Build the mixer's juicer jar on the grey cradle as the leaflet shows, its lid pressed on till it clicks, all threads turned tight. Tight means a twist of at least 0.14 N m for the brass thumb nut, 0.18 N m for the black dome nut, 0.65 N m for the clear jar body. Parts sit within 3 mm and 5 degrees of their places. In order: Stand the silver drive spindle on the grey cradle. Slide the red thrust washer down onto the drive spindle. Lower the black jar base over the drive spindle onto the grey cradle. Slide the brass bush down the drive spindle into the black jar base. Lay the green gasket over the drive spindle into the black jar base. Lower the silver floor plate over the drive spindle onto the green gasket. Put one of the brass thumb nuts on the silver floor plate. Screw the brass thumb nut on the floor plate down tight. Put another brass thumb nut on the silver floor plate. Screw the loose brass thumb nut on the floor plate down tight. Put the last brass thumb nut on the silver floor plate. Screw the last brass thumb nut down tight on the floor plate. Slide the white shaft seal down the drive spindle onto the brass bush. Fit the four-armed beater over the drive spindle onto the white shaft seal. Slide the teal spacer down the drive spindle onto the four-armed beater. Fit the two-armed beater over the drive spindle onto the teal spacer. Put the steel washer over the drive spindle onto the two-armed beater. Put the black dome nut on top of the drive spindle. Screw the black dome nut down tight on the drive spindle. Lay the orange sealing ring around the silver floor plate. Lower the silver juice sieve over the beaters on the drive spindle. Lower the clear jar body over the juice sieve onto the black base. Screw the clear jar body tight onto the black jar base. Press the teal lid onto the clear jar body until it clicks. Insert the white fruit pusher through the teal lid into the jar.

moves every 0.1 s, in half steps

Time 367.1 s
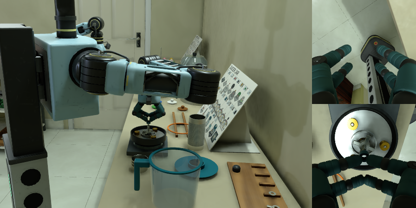C517 R494603524499600507400499501005t519490608i519511609m481506607r481494607e530548452 L432574613500600500584500446042t518529631i519471631m481471631r481529631e362549606

R499514496
hold
R498506498
hold
hold
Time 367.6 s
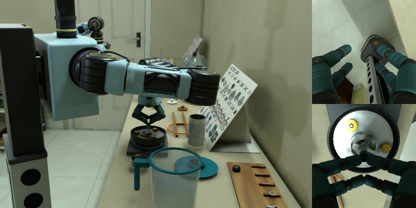C517 R494605524499600507400499501005t519490608i519511609m481506607r481494607e529549452 L432574613500600500584500446042t518529631i519471631m481471631r481529631e362549606

hold
R500508498
R500516498
R500522498
R498522498
